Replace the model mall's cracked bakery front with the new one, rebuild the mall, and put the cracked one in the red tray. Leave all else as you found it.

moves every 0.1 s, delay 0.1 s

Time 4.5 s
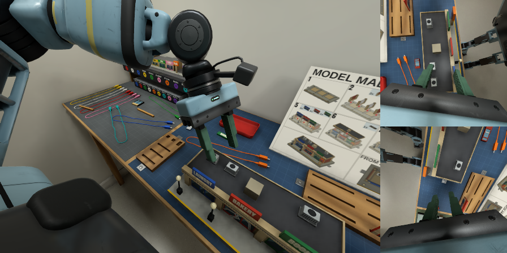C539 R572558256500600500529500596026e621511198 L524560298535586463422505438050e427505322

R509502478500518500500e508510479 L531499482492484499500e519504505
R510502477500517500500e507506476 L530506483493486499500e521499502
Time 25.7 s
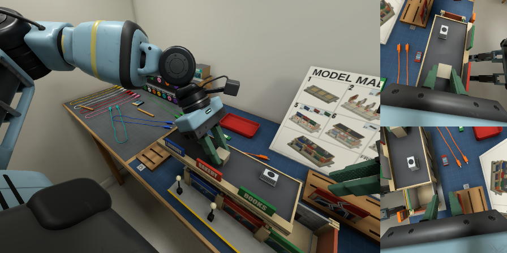C539 R577569288463588530564501577026e626531201 L524569301544582464437500423030e424512325

R536515505507500508500 L536500470
R523520504505500505500 L529505476
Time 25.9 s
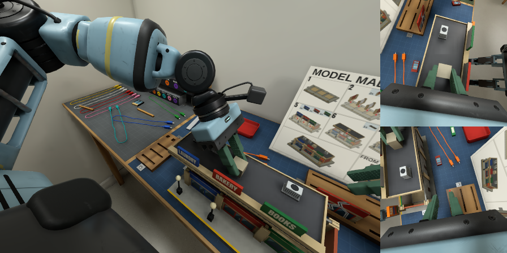C539 R586573290456583535564500577026e628536196 L534570293544582464437500423030e433509325

R510519502 L517515486
R502513500 L507520494
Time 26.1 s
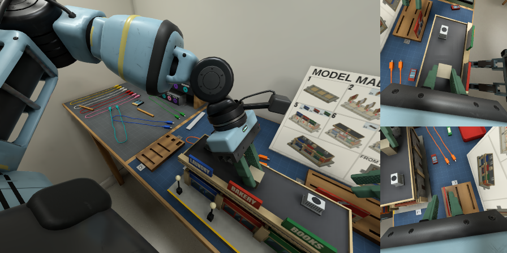C539 R588577290456582537564500577026e629539195 L537574291544582464437500423030e439508325

R499506500 L501517499
L499513501
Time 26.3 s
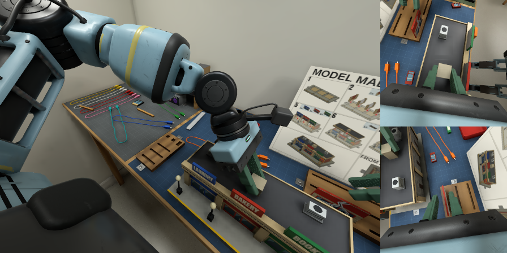C539 R588577290456582537564500577026e629539195 L537577291544582464437500423030e441509325

L500510501
L500507500
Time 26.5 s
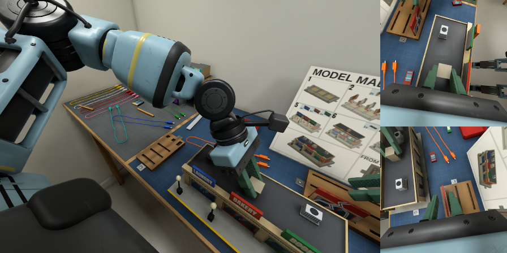C539 R588578290456582537564500577026e629539195 L537579291544582464437500423030e441510326

L499503500
hold
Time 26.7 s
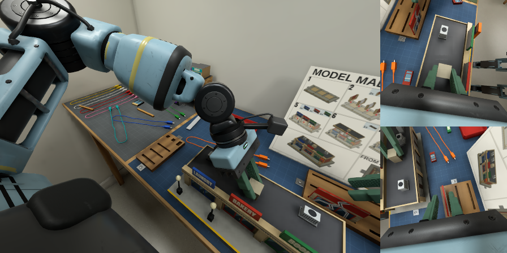C539 R588578290456582537564500577026e629539195 L537580291544582464437500423030e442510326

hold
R499510500 L500501500500500500520
R499521500
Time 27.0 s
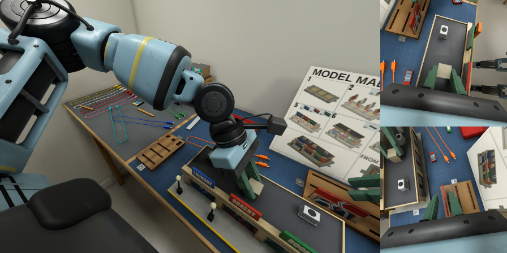C539 R588578290456582537564500577026e629540195 L537580291544582464437500423030e442510326

R500526500
R501525500 L500498500
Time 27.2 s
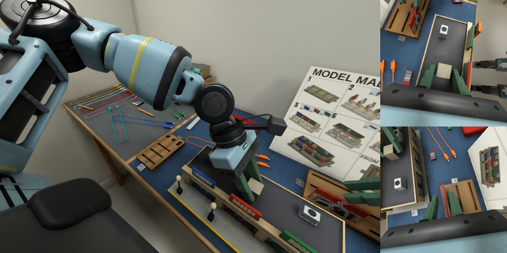C539 R588585290456582537564500577026e629542195 L537580291544582464437500423050e442510326

R501520500 L500489500
R500515499 L500477500500500500530
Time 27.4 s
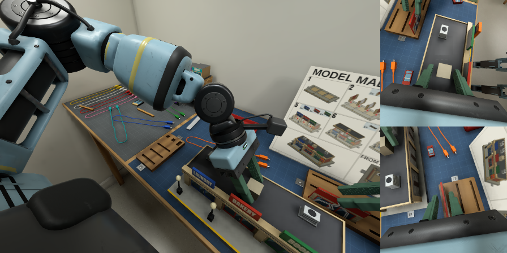C539 R588589290456582536564500577026e629544194 L537579291544582464437500423050e441510325

L498465502
R500503500500500500474 L493460505
